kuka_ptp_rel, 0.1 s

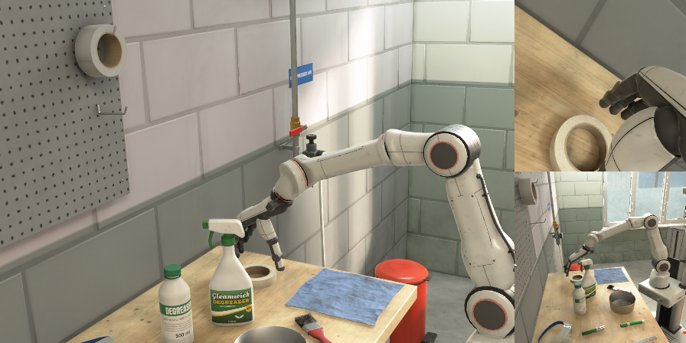R joints 35 13 98 -7 38 -14, 607 -346 66, -1 0 -100, 84 -54 -1, 134, tips 21 -11 176, 30 144 178, 6 144 178, -18 145 173, -40 144 148. Torso joints 413. Camera 536 1287 798, 3 -96 -28, -100 -2 -4

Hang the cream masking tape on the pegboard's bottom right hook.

PTP_REL {A1 -0.01, A2 0.32, A3 0.16, A4 0.17, A5 -0.56, A6 0.13}
GRIP(133.8)
